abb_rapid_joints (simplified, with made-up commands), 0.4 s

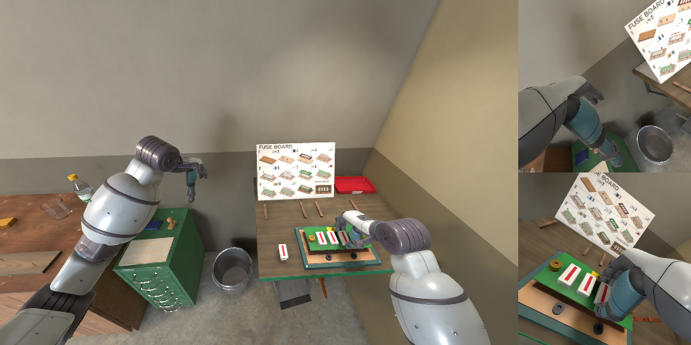R joints 9 26 3 128 26 -81 6, 551 -296 77, 9 1 -100, 99 14 9, 49, tips 22 23 153, 33 92 155, 9 92 154. L joints 37 37 -12 119 33 -96 26, 650 298 210, 0 0 -100, -100 0 0, 119, tips 21 13 152, 30 -130 154, 6 -130 154. Torso joints 550. Base. Camera 141 7 683, 79 6 -61, 8 -100 0
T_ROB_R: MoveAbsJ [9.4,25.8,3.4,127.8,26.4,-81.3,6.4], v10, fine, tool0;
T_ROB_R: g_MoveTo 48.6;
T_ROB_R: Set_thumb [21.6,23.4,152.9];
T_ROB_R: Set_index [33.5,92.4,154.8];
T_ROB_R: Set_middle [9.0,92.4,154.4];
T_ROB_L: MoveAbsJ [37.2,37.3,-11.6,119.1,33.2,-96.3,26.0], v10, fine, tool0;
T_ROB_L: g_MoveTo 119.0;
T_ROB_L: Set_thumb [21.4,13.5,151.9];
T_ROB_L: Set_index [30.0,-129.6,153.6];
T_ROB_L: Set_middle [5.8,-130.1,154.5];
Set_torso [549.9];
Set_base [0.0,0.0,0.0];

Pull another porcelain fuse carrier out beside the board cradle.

T_ROB_R: MoveAbsJ [0.9,23.3,7.4,131.3,25.1,-65.3,3.4], v100, fine, tool0;
T_ROB_R: g_MoveTo 33.7;
T_ROB_R: Set_thumb [24.8,57.9,143.9];
T_ROB_R: Set_index [31.7,73.1,150.6];
T_ROB_R: Set_middle [8.1,73.8,148.4];
T_ROB_L: MoveAbsJ [37.2,37.3,-11.7,119.1,33.1,-96.3,26.0], v10, fine, tool0;
Set_base [0.0,-0.2,0.0];
